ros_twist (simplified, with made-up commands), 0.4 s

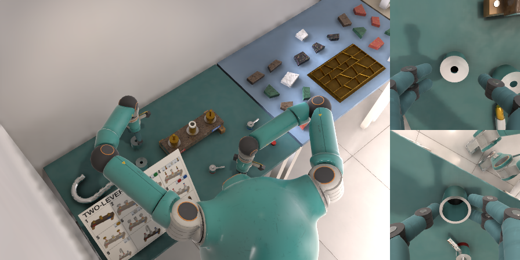R 288 -69 48, 0 0 -100, -80 60 0, 36, tips 0 -28 146, 12 25 147, -12 25 147. L 564 325 77, 1 0 -100, -98 -22 -1, 62, tips 0 40 145, 12 -39 147, -12 -39 146. Base. Camera -348 316 1545, 51 -14 -85, -26 -97 1

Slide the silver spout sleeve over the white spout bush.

right_twist: {linear: {x: 0.001, y: 0.000, z: 0.002}, angular: {x: 0.00, y: 0.00, z: 0.00}}
right_gripper: {position: 0.018}
right_thumb: {thumb_x: 0.000, thumb_y: 0.026, thumb_z: -0.006}
right_index: {index_x: 0.000, index_y: -0.022, index_z: -0.004}
right_middle: {middle_x: 0.000, middle_y: -0.016, middle_z: -0.004}
left_twist: {linear: {x: 0.000, y: 0.000, z: 0.000}, angular: {x: 0.00, y: 0.00, z: 0.00}}
left_gripper: {position: 0.062}
left_thumb: {thumb_x: 0.000, thumb_y: 0.000, thumb_z: 0.000}
left_index: {index_x: 0.000, index_y: 0.000, index_z: 0.000}
left_middle: {middle_x: 0.000, middle_y: 0.000, middle_z: 0.000}
cmd_vel: {linear: {x: 0.000, y: 0.000}, angular: {z: 0.000}}
